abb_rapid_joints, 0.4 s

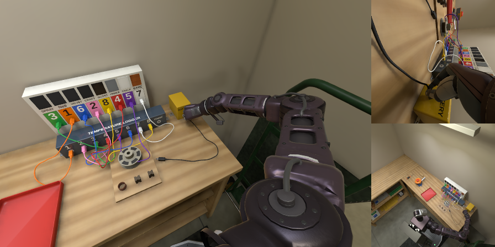R joints 62 74 -86 82 141 -25 -126, 539 -378 41, 66 -16 -73, 24 97 0, 0, tips 13 31 104, 14 45 105, 5 38 53, -9 36 48, -18 35 43. Torso joints 674. Base. Head -37 46. Camera 114 -52 551, 56 -42 -72, -60 -80 0
MoveAbsJ [61.7,74.3,-85.9,82.2,141.3,-24.9,-126.2], vmax, fine, tool0;
g_MoveTo 0.0;
Set_thumb [13.3,31.2,104.4];
Set_index [13.7,45.1,105.1];
Set_middle [5.4,38.0,53.1];
Set_ring [-8.7,35.6,47.6];
Set_little [-18.3,35.3,43.1];
Set_torso [674.2];
Set_base [0.0,0.0,0.0];
Set_head [-36.9,46.0];

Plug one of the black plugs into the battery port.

MoveAbsJ [61.6,74.2,-85.8,82.1,141.4,-24.8,-126.2], vmax, fine, tool0;
g_MoveTo 15.4;
Set_thumb [12.2,19.8,104.1];
Set_index [11.7,60.5,105.2];
Set_middle [5.5,36.6,62.2];
Set_ring [-8.6,34.0,52.7];
Set_little [-18.3,34.3,47.1];
Set_base [-0.1,0.0,0.0];
